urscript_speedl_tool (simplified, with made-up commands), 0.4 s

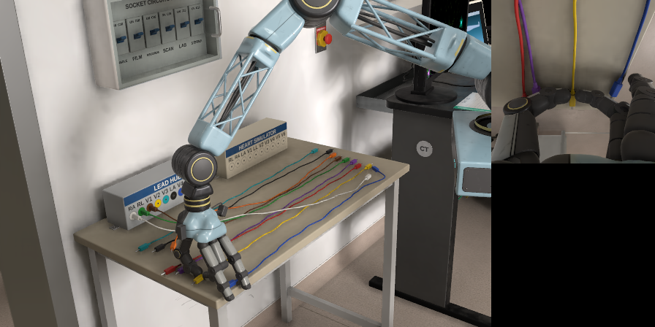R -148 794 1230, -1 100 -10, 79 -5 -61, 6, tips 0 -16 157, 30 104 172, 0 13 160, -30 105 173. Base. Camera 799, -2 38 92, 100 6 0

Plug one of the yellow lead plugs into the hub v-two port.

speedl(in_tool([0.001, -0.005, -0.070, -0.01, 0.00, 0.07]), a=5)
rq_move(255)
set_thumb([0.000, 0.014, -0.008])
set_index([0.000, -0.009, 0.003])
set_middle([0.000, -0.023, -0.016])
set_ring([0.000, 0.005, -0.004])
set_base([0.000, 0.000, 0.000])
